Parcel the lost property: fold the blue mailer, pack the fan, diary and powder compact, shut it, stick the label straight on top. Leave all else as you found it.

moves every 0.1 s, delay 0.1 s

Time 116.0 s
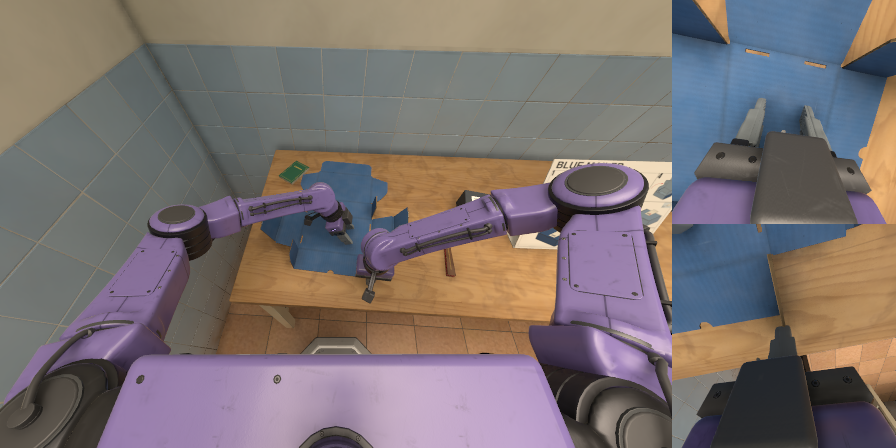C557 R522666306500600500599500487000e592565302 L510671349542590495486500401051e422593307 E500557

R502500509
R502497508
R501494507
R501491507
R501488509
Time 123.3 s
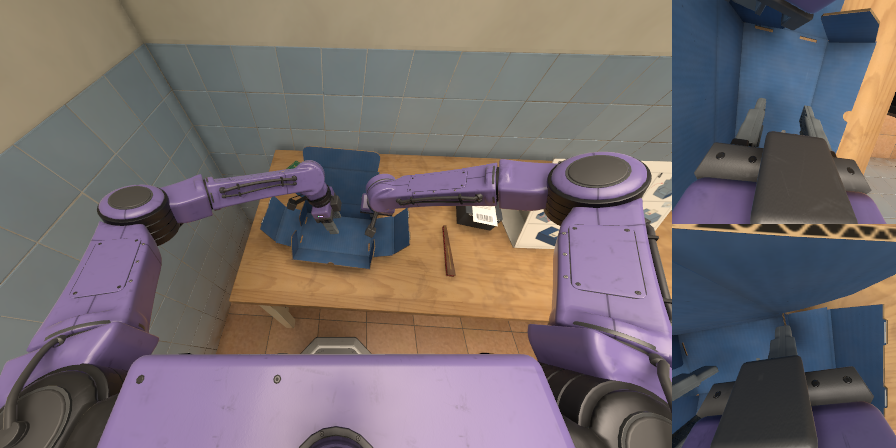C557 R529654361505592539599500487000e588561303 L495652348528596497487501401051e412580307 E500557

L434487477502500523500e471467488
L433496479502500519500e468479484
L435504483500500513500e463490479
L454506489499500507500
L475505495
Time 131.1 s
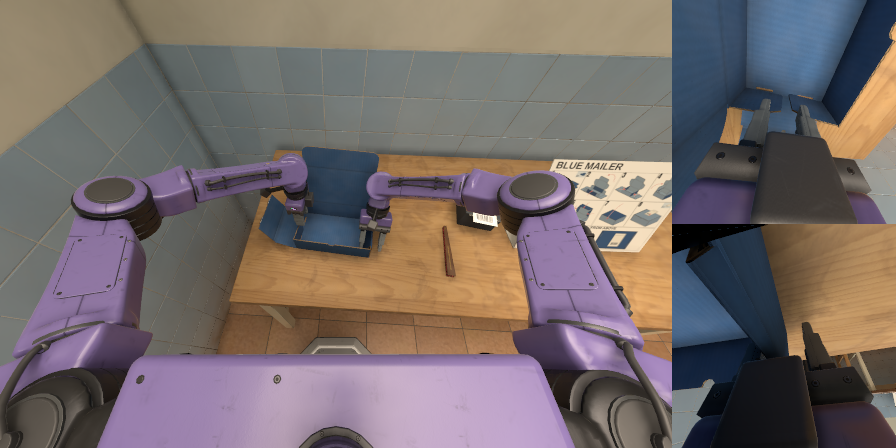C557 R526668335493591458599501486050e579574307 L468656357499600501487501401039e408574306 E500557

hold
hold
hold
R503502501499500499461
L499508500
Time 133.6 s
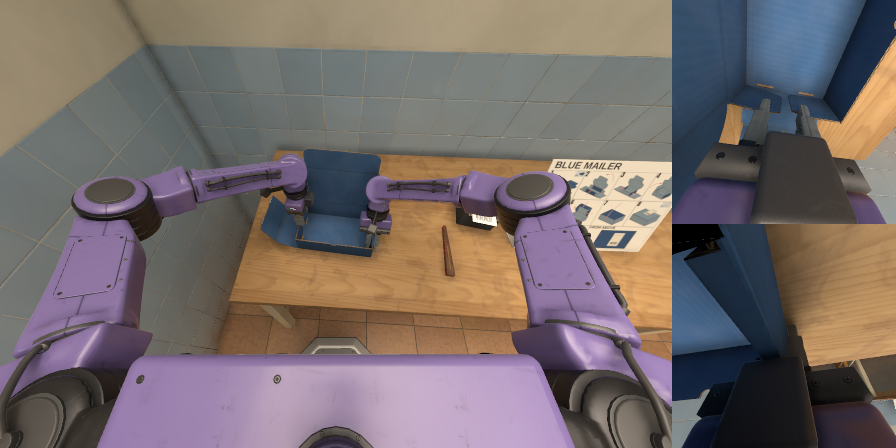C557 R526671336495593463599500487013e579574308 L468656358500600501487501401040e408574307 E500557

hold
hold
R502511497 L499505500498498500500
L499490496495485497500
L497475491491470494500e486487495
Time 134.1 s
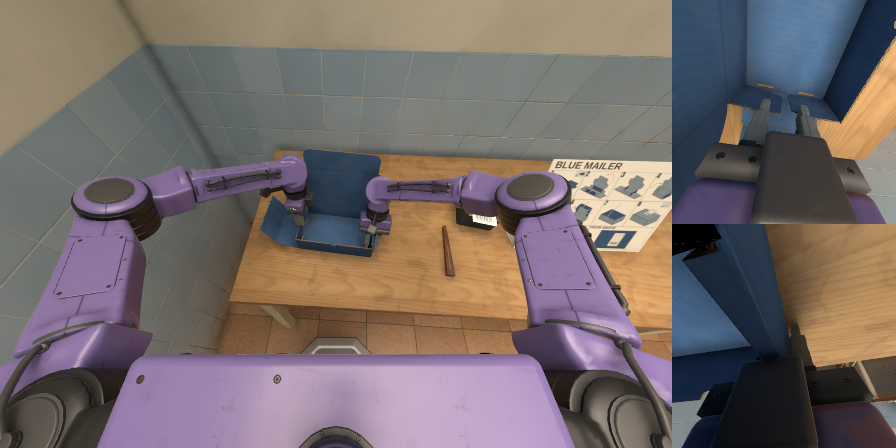C557 R526672336495593464599501487020e579574308 L468656357500600501488501401039e408574306 E500557

R501510497e494513501 L489467490489459492500e476483489
Re494514501 L479470491488455491500e468486484
R501508496 L465483494487454491500
R500508497 L454493496487454491500
L446500496487454491500
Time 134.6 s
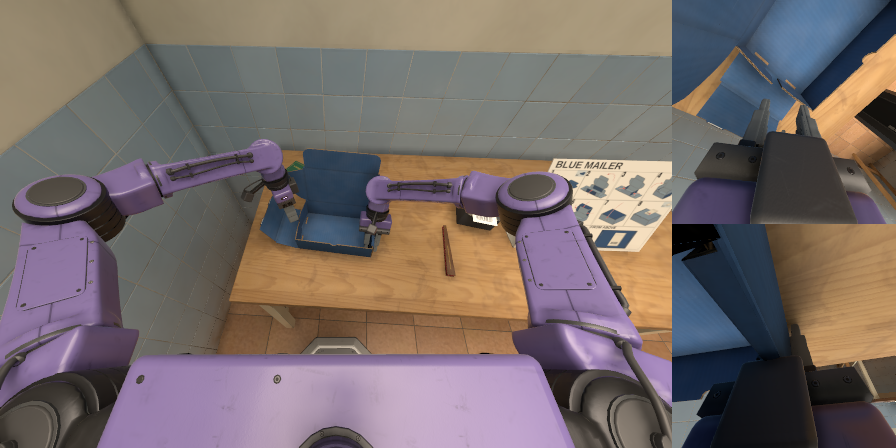C557 R526671336494593464599501486020e579574308 L460645352515598490545484412040e398568301 E500557

R500508497493499500500 L443501497488455491500e458501465
L444501497488455491500e461504464
L445504498488456492500e465506463
L450513499489460493500
L458528500491466494500
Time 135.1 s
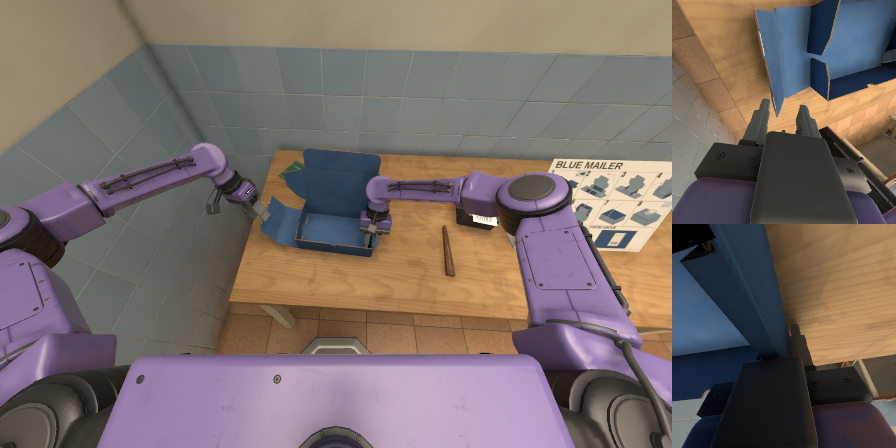C557 R526671336494593463599501486020e579574308 L436645350535593491586464463040e381569287 E500557

L473544501494478496500
L488552502
L497541502
L500523503
hold
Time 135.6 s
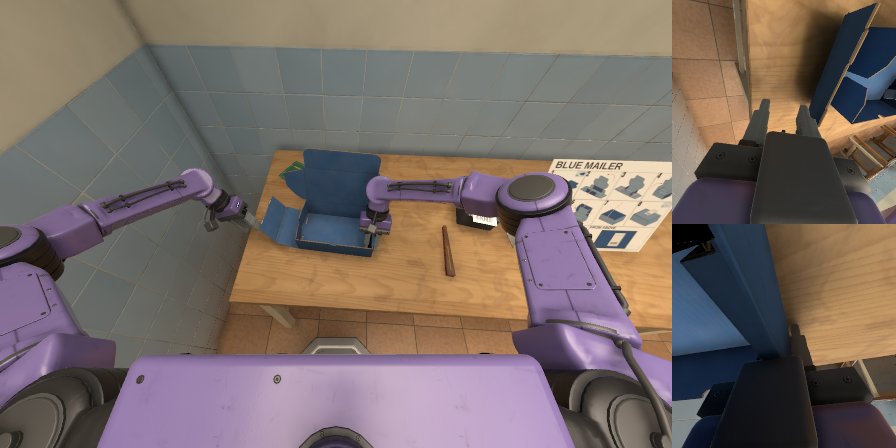C557 R526671336494593463599501486020e579574308 L427661350542591494590458489040e377575283 E500557

hold
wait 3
L500502503
L500502504
hold
L500502504
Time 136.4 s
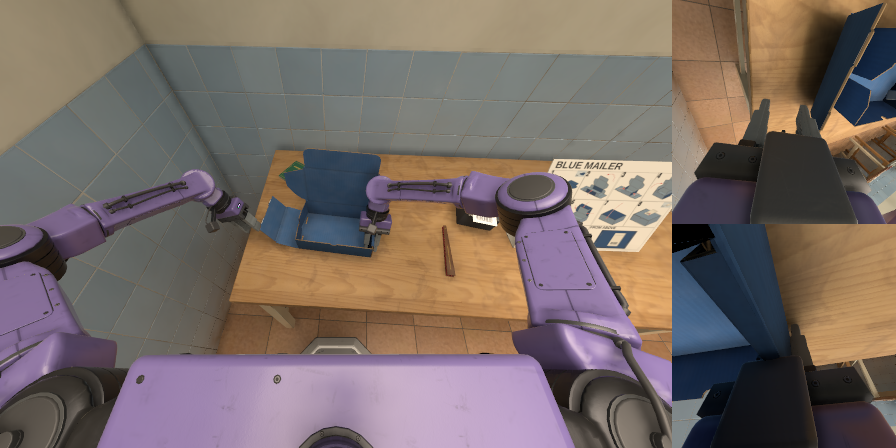C557 R526671336494593463599501486020e579574308 L427662350541591494590458488040e378575284 E500557

hold
hold
hold
L508511502500501500510
L516519501
L523520500
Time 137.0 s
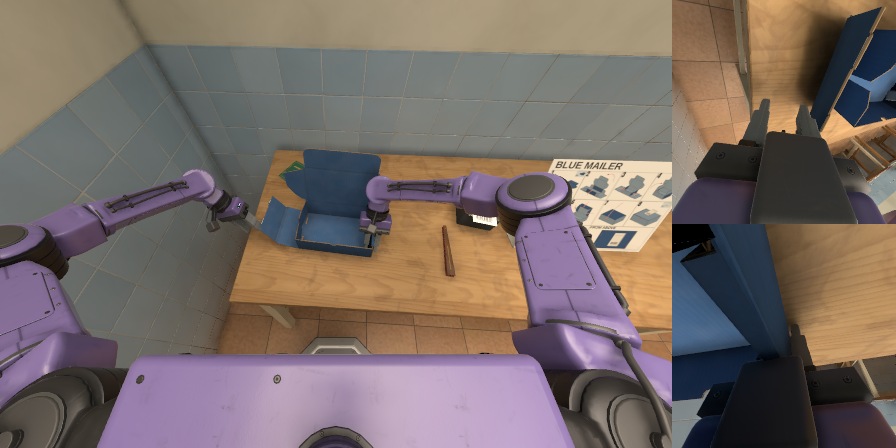C557 R526671336494593463599501486020e579574308 L428662351542591494590458488042e378575284 E500557

L524510500e507506508
L524498499
L523488499
L522481499
L522477499
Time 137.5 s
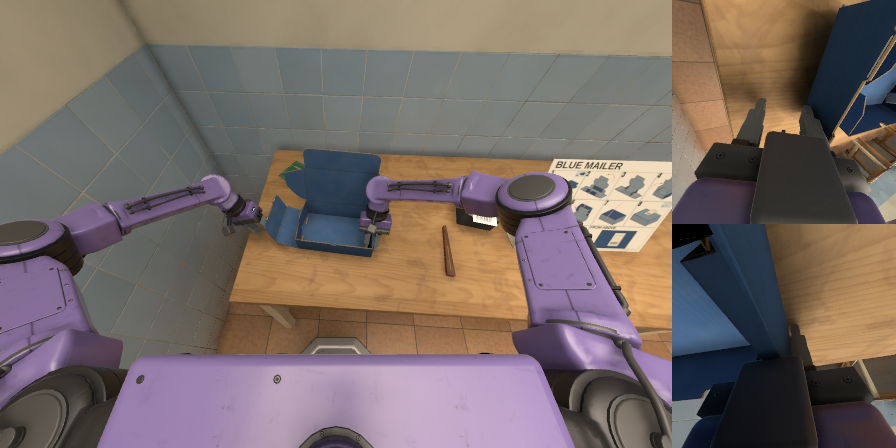C557 R526671336494593463599501486020e579574308 L438665350541591494590458487050e381576287 E500557

L526478499
L530481498
L535486497e507495507
L539490497500501499500
L542495496
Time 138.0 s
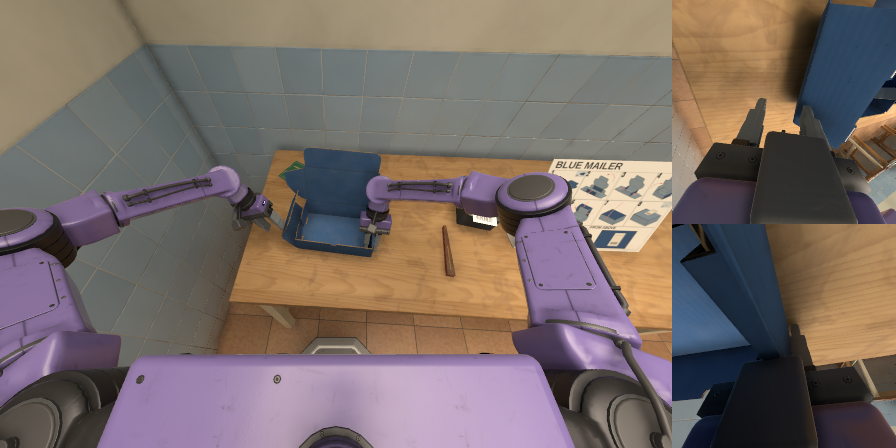C557 R526671336494593463599501486020e579575308 L449656348541591494590458487050e382572289 E500557

L544500496
L545503496499500500500
L542505496
L526502499500500503500
L508501501500500506500e509496507
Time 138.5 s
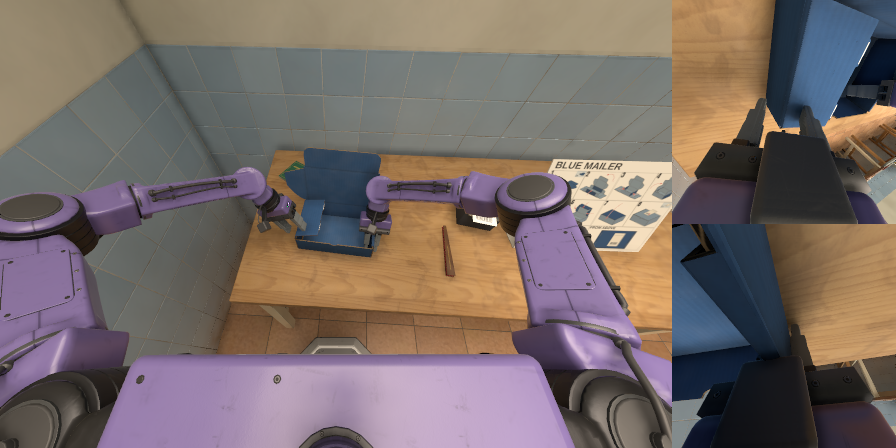C557 R526672336494593463599501486020e579575308 L467654345542591494590458487050e390570296 E500557

L491504503496501512500
L485511502490501517500
L488521501485502521500
L493526500483502521500
L497528498483503520500
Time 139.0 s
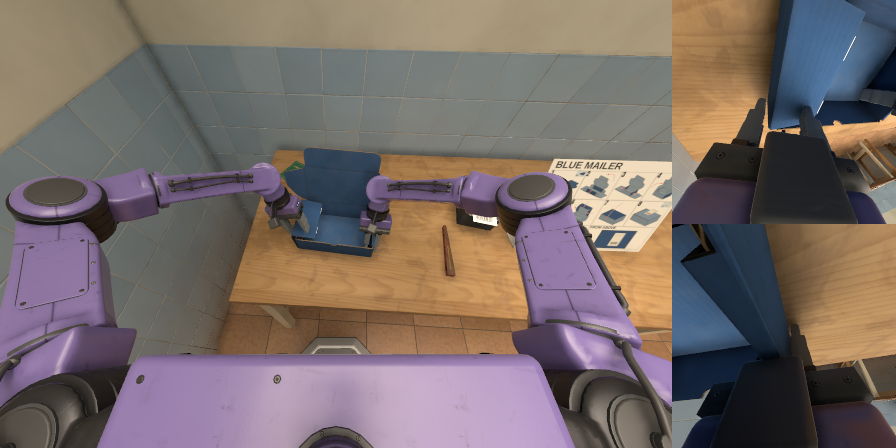C557 R526671336494593463599501486020e579574308 L467656345525596486596473489050e398568301 E500557

L498529498484504518500
L498529497484505517500
L499523499486504514500
L499515500490503510500
hold
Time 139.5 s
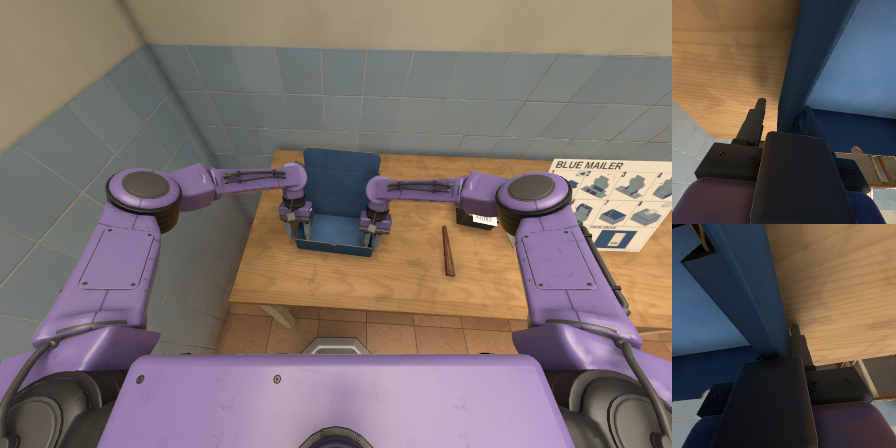C557 R526671336494593463599501486020e579574308 L466666343499593462599496487050e419574310 E500557

hold
L498504502
hold
L498503502500500501461
L497503502
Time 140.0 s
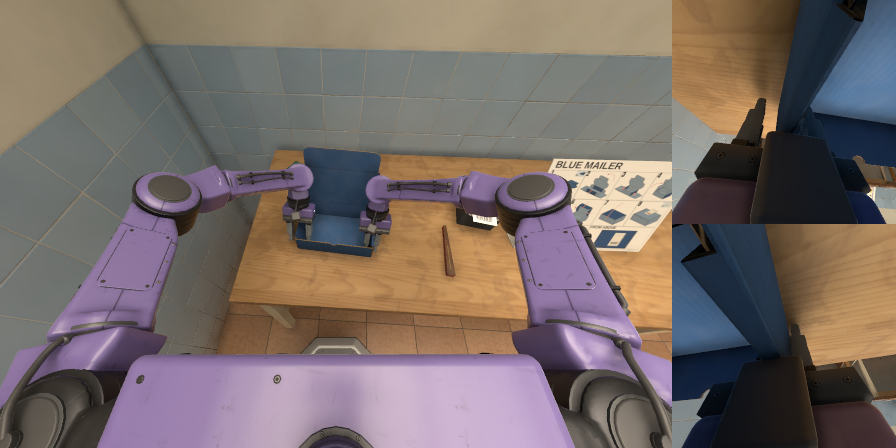C557 R526671336494593463599501486020e579574308 L466668343494591458599499485050e424576310 E500557

hold
hold
R502509497
L499503502
L499506502499500500495
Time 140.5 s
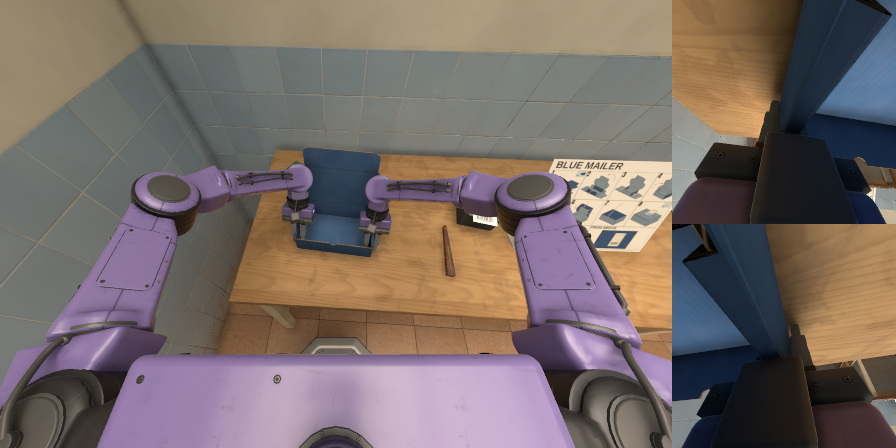C557 R526671336494593463599501487020e579574308 L466669343494591459599500485015e424576310 E500557

L498510502
L498514502
L498517502
L498519502e503512499
L499518501e503513499
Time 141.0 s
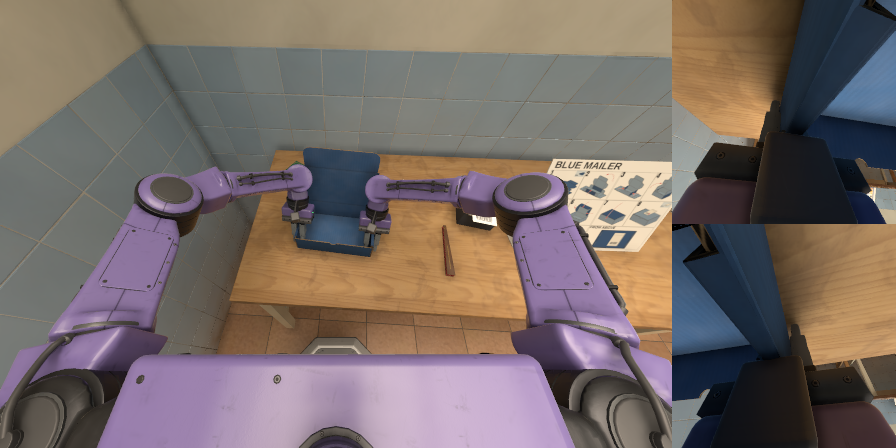C557 R526671336495592462599500487020e578575309 L465670344494591459599500485014e424577311 E500557

L499518500e504514499
Le505514499
hold
hold
hold
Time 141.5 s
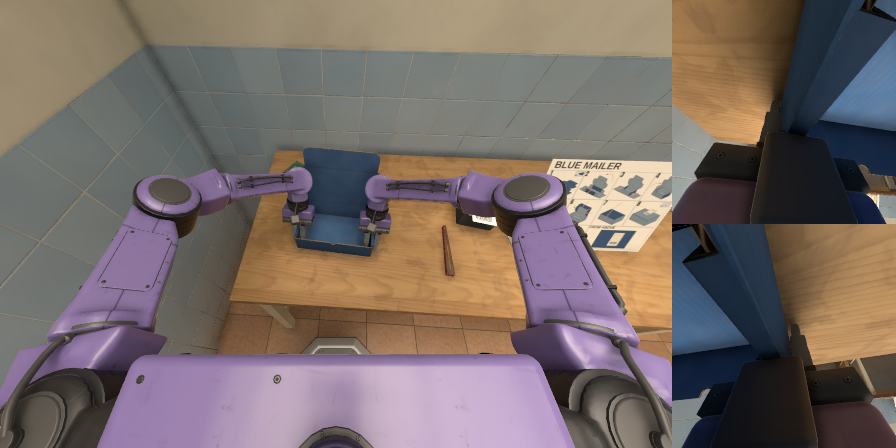C557 R526671337495592462599500487020e578575309 L465671345494593463599500485014e423578311 E500557

hold
R502510498495500500529 L498513499494499501536
hold
R501510498
hold
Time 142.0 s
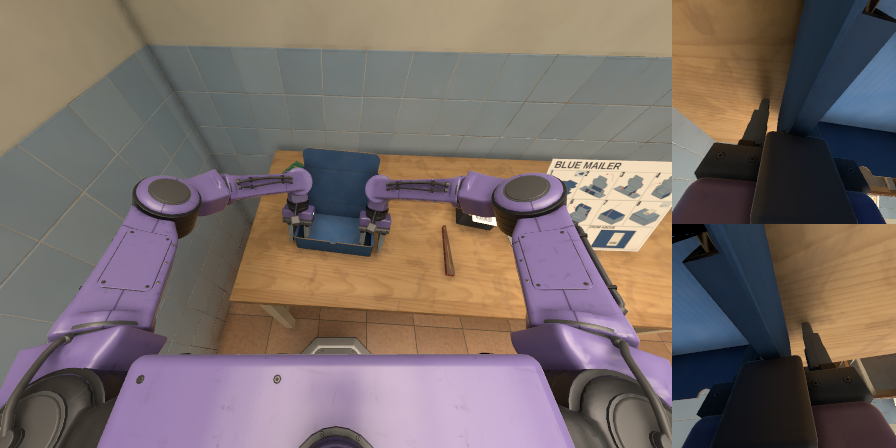C557 R526671337495592462599500487049e578575309 L465672345495593463599500485050e423578311 E500557

R501509497 L497511498
R501507497495501500500 L498507498
R500503497 L498502498
R500498497 L498496499
R500493497 L498491499
